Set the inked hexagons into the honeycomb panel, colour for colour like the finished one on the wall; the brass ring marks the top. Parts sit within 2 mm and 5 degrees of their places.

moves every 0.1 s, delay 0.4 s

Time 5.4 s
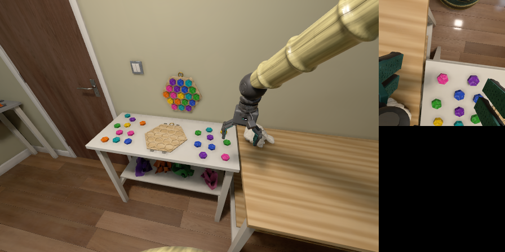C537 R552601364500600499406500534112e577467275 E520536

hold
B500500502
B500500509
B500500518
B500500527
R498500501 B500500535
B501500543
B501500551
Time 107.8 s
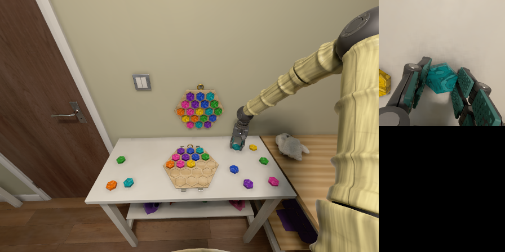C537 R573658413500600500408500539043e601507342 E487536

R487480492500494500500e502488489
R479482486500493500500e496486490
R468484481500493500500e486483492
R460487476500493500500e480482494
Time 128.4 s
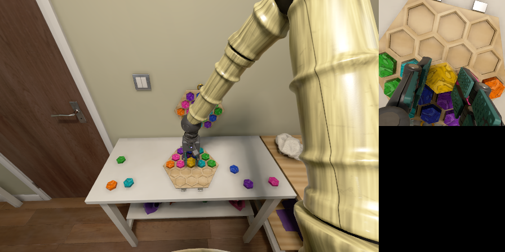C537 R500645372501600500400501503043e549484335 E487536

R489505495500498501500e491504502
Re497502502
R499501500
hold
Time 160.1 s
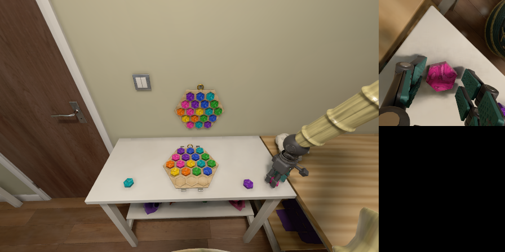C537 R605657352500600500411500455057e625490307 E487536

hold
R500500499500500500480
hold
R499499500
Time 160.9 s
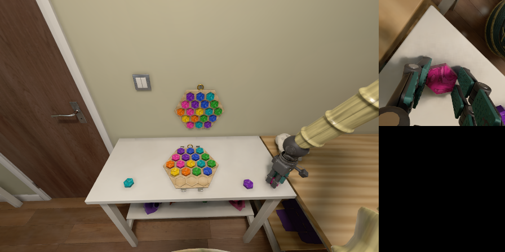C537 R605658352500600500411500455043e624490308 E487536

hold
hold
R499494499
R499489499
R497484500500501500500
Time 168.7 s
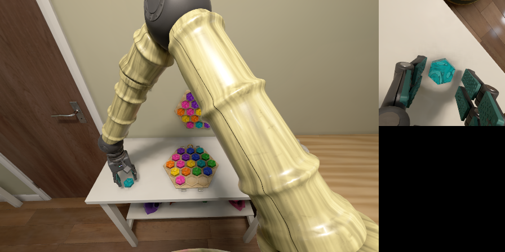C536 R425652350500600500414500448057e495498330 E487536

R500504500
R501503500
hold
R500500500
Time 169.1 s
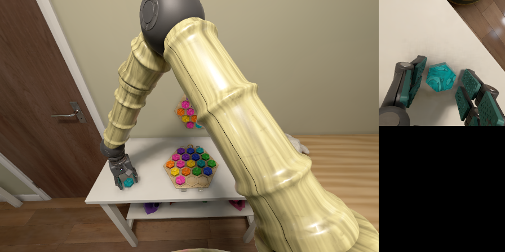C537 R425657350500600500415500447057e492501330 E487536

R499500500501500500480
hold
hold
hold
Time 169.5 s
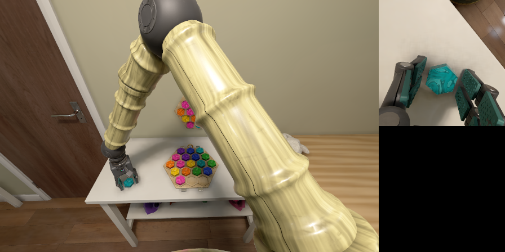C537 R426658350500600500415500448057e492502331 E487536

hold
hold
R500495500500500500492
R501489500e509495502
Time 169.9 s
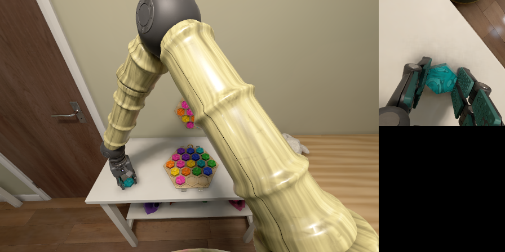C536 R425658350500600500415500448043e491502330 E487536

R503484500500502500500e512491500
R506481500499504500500e512487496
R514480500499506500500e515483494
R525482500500507500500e520481494
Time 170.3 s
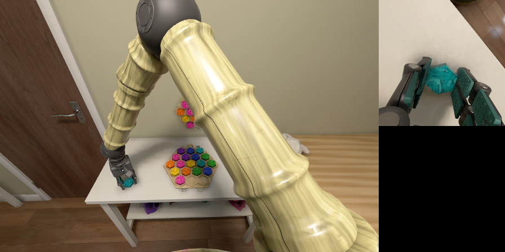C537 R425658350500600500415500448043e491501330 E487536

R537484501500507500500e526479495
R546487502500508500500e529479495
R549492502500508500500
R549497502500507499500
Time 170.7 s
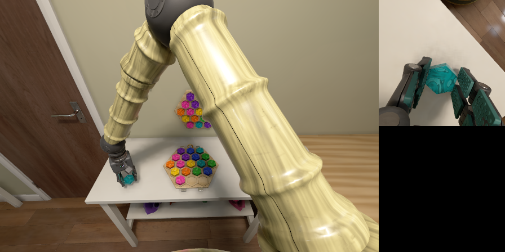C537 R429650350500600500412500452043e497496328 E487536

R549500502500507499500
R550500502500508499500
R550500501500507499500e526490499
R549499502500507500500e528491500
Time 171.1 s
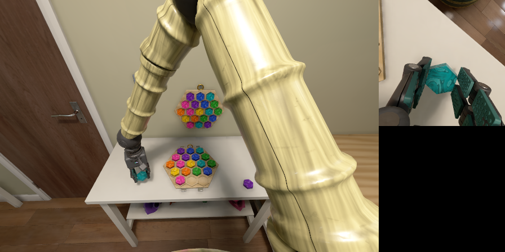C537 R447645351499600500407499463043e509487326 E487536

R549501502499508500500e526492499
R549502502500508499500e523493499
R547502501500507499500e521494499
R544503501500507499500e518495499
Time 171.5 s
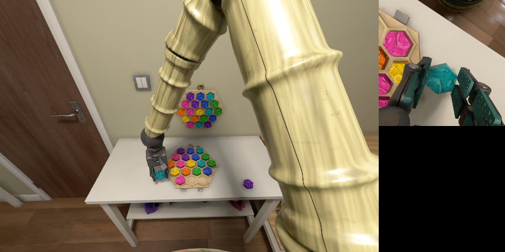C536 R468645352500600501404500473043e519481325 E487536

R537505501500507499500
R528506501500507499500
R518506501500506500500
R510505501500504500500
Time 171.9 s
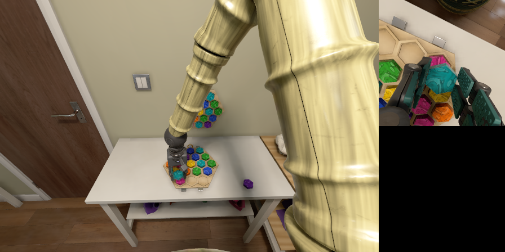C537 R489645353499600500401499484043e531478325 E487536

R504503500500502499500
hold
hold
R500499500
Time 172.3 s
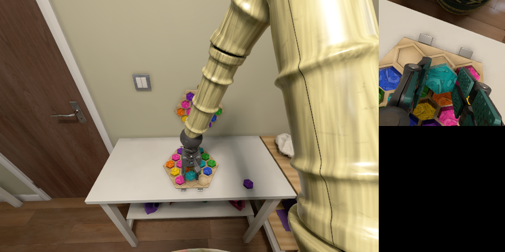C537 R502648353499600500400499494043e536478325 E487536

R501500500
R500505499
R499510499500501500500
R499512499
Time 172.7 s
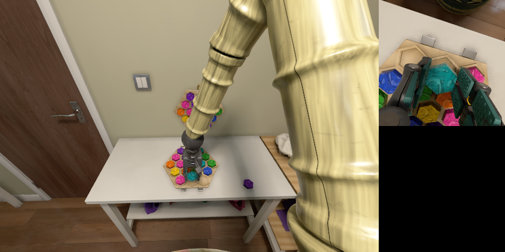C536 R503649353500600500400500496043e535478326 E487536

R499512499
R499510500
R500508500
R500505500
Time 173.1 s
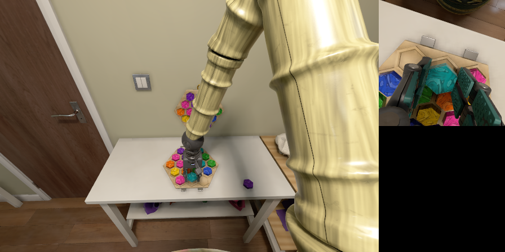C536 R503651353500600500400500497043e533480327 E487536

R500504500
hold
hold
R500501500500500500510
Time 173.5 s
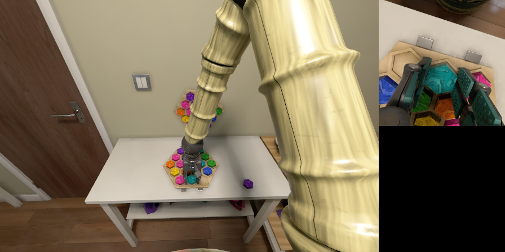C537 R503655353500600500400500497043e529483329 E487536

hold
hold
R499499500
R499495500
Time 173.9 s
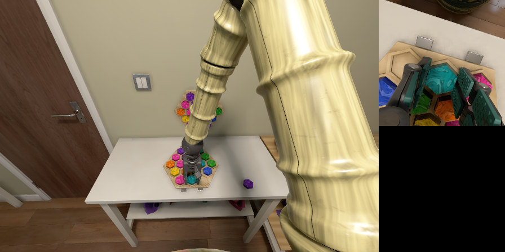C536 R503656353500600500400500497043e528483330 E487536

R500490500500500500493
R502484500500502500500
R506482499500504500505
R515484498500506500500
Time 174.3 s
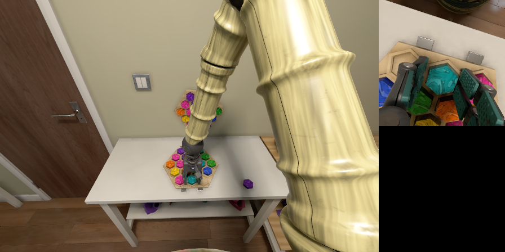C537 R503656353500600500400500497053e528483330 E487536

R526488498500507500500
R538494498500507500500
R546498498500507500500e532495498
R550500497500507500500
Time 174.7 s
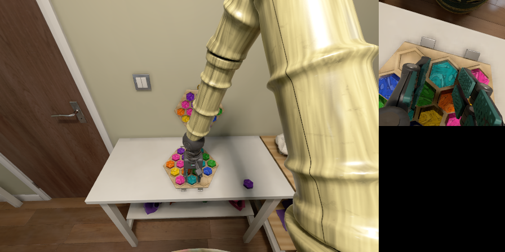C537 R505650353500600500400500500046e533479326 E487536

R551500497500507500500
R551500496500507499500
R550500497500507499500
R551501497500507499500
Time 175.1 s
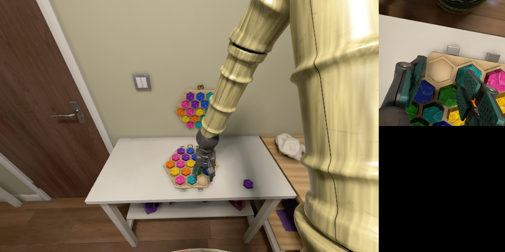C537 R520647352500600500401500510057e545475324 E487536

R551502497500507499500
R549503497500507499500
R545504498500507499500
R537505498500507499500
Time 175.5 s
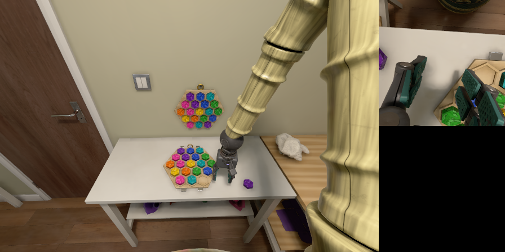C537 R542647351499600500402499521057e560474322 E487536

R529505498500507499500
R519505499500505499500
R511505500500504499500
hold
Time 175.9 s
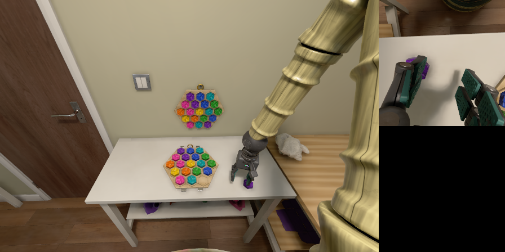C537 R562649349499600500405499531057e574475320 E487536

R501501501
hold
hold
R499503499500499500500
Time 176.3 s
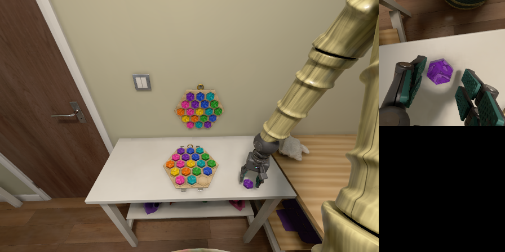C536 R572651349499600500408499539057e580477321 E487536

R499508499500498500500
R499511499500497499500
R499511500
R499509500500499500500
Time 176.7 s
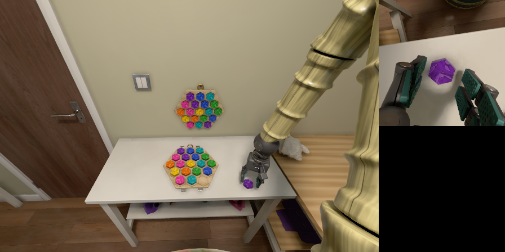C537 R572651349500600500408500539057e579477322 E487536

R500507500
R501505499
hold
hold
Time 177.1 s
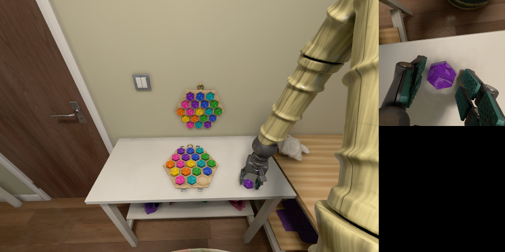C537 R572655349500600500407500536057e576480326 E487536

R499500500500500500480
hold
hold
hold
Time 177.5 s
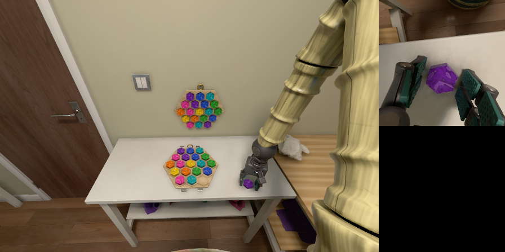C537 R572658349500600500407500536057e576482329 E487536

hold
R500499500500500500492
hold
hold
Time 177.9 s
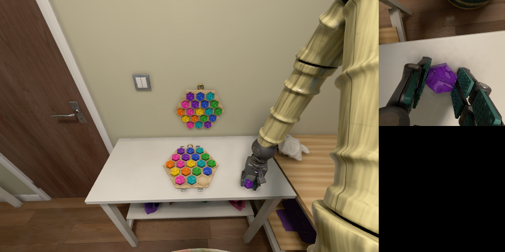C537 R572658349500600500407500536043e576482329 E487536

hold
R499495499
R499490499
R498484500501498500500e508489484
R494481501500495500500
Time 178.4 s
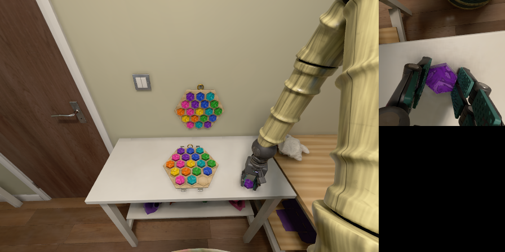C537 R572658349500600500407500536043e576482329 E487536

R485481501500494500500
R475482502500493500500
R464484503500493500500
R455488504500493500500
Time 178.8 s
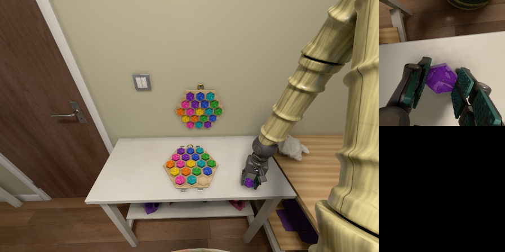C537 R571654349500600500406500535043e578479324 E487536

R452494504500492500500
R451498504500492501500
R452500504500493501500e475503507
R452501504500493501500e475504508
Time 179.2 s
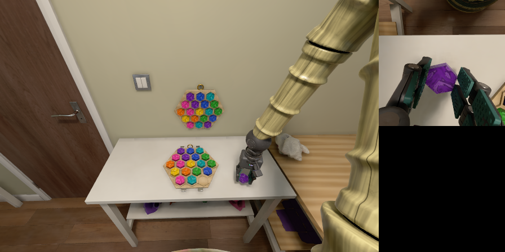C536 R561646350500600500403500525043e574473318 E487536

R454503504500493501500e474506509
R457505503500493501500e475507509
R463505503500493501500
R471506502500493501500
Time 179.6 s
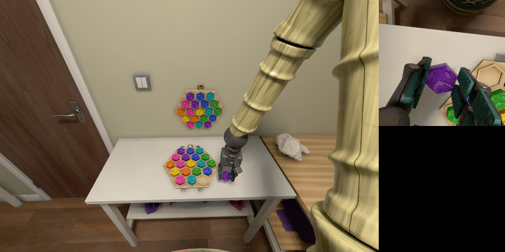C537 R541645351501600500401501514043e559473320 E487536

R482506501500494501500
R490505501500495501500
R495503501
hold
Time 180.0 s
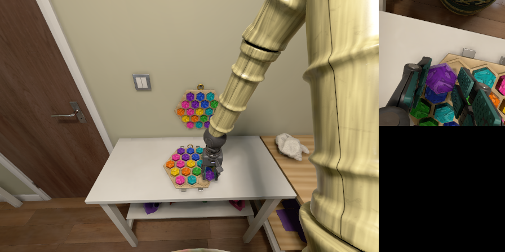C537 R523647353501600500400501503043e548475323 E487536

hold
hold
R500505500
R501510500
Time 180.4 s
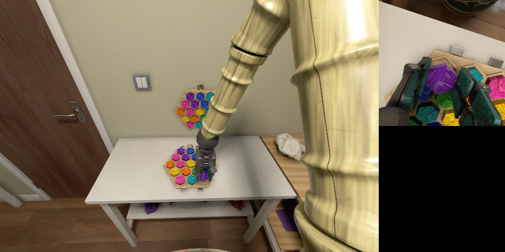C537 R517649353500600500400500496043e544477326 E487536

R500512500
R500512500
R500510500
R500508500
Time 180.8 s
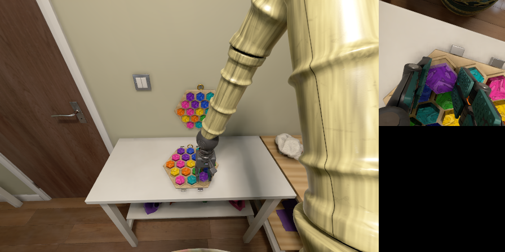C536 R517650353500600500400500496043e544478327 E487536

R500506499
R500504499
hold
hold
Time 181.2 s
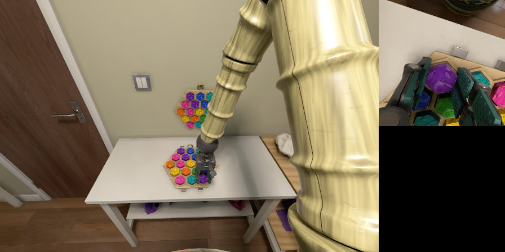C537 R517655353500600500400500497043e540481330 E487536

R500502500500500499510
R500501500
hold
R501500500
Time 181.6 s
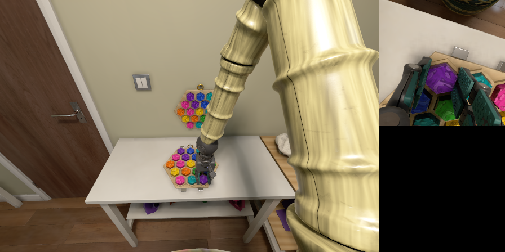C536 R517656353500600500400500497043e538482331 E487536

R501496500500500500503
R500489500
R498481499
R498474498500500500540
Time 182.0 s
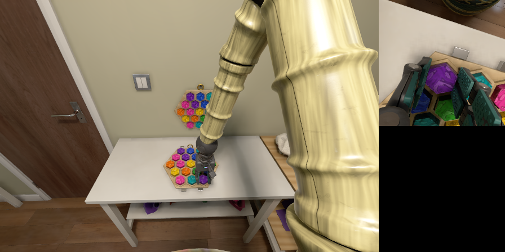C536 R517656353500600500400500496043e538482331 E487536

R496465497500500500540
R494458496500500500540e530476469
R491454495500500500540e531476466
R489454493500500500540e529478465
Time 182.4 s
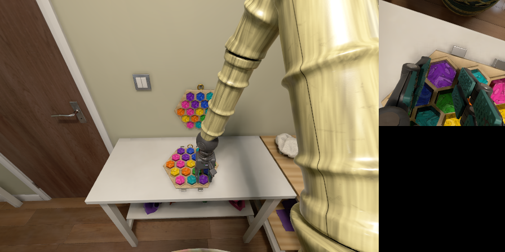C537 R517650353500600500400500496046e541479328 E487536

R488457492500500500540
R488462493500500500526
R490469494
R492476495
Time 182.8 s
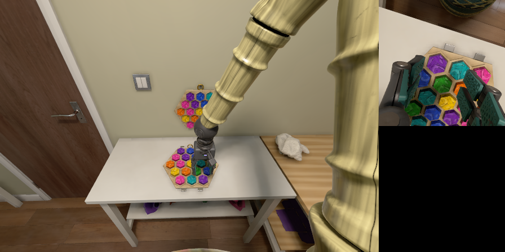C537 R514632351500600500400500496074e552469315 E487536

R494484497
R496490498
hold
hold
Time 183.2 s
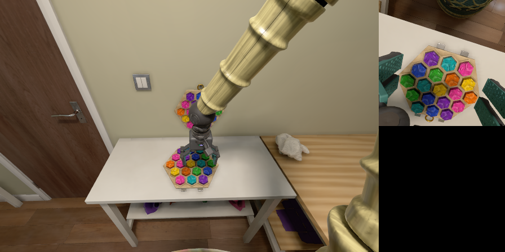C536 R510617348501600501400501496112e560462301 E487536

R500500500
hold
hold
hold
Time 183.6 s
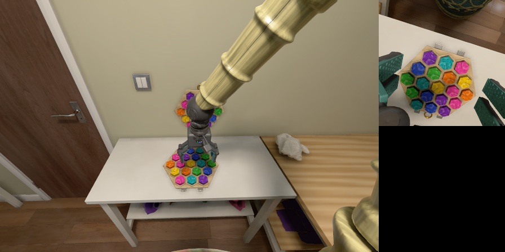C536 R509613347500600501400500496112e562460297 E487536

hold
hold
hold
hold
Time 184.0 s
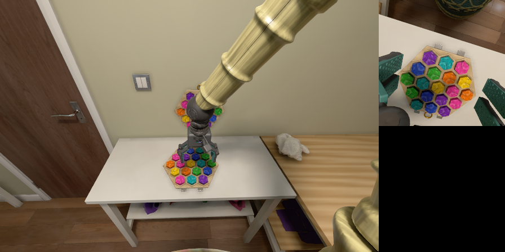C537 R509613347500600501400500496112e562460298 E487536

hold
hold
hold
hold
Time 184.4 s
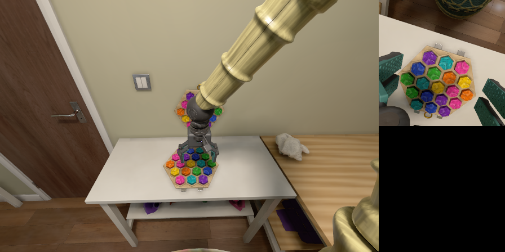C537 R509613347500600501400500496112e562460298 E487536

done
